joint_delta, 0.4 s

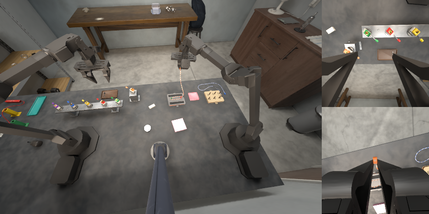R joints 36 37 47 -2 88 -139, 511 -150 158, 12 5 -99, -8 -99 -6, 6. L joints 31 -8 97 2 91 32, 331 301 234, -1 -3 -100, -2 100 -3, 66. Camera -92 -2 653, 51 -1 -86, -2 -100 0

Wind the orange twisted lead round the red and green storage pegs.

R553549499499363336495
